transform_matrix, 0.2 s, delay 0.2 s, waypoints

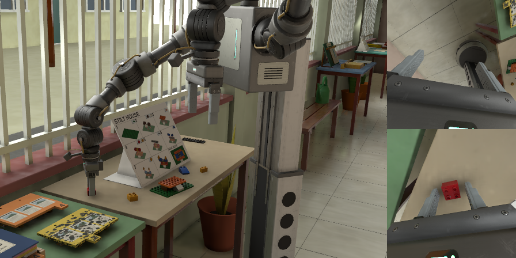R 565 -214 19, 0 0 -100, -8 -100 0, 54. L 427 468 466, 0 0 -100, 0 -100 0, 110. Base. Camera 894 1481 725, -39 -88 -26, -92 39 4
right matrix: 0.997 -0.083 -0.002 0.565 -0.083 -0.997 -0.003 -0.214 -0.001 0.004 -1.000 0.019; gripper: 0.054
left matrix: 1.000 0.001 0.000 0.427 0.001 -1.000 0.000 0.468 0.000 0.000 -1.000 0.466; gripper: 0.110
base: 0.000 0.000 0.000

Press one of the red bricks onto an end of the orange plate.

right matrix: 0.996 -0.093 0.007 0.565 -0.093 -0.996 -0.004 -0.213 0.007 0.003 -1.000 0.019; gripper: 0.000
